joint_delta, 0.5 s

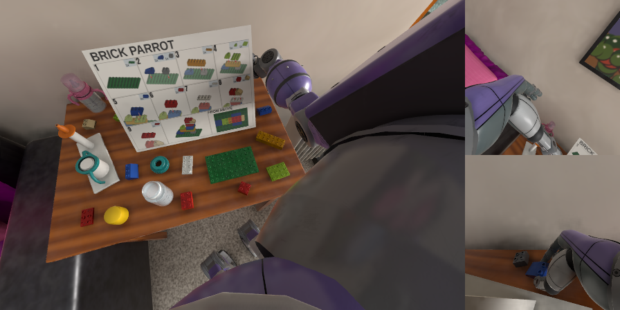R joints 40 28 10 57 76 -51 -4, 572 -355 19, 25 73 -64, 92 -38 -7, 14, tips 14 29 123, 15 70 125, 7 45 63, -10 43 56. L joints 23 54 48 124 90 -75 65, 418 336 464, 40 -83 -39, -90 -43 -4, 96, tips 15 12 123, 21 -106 124, 4 -106 125, -13 -107 122. Torso joints 465. Base. Head -40 66. Camera 116 -38 550, 31 -26 -91, -64 -77 0

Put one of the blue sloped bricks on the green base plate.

R493564550453562433437487t506538482i507458480m500500500r500499500
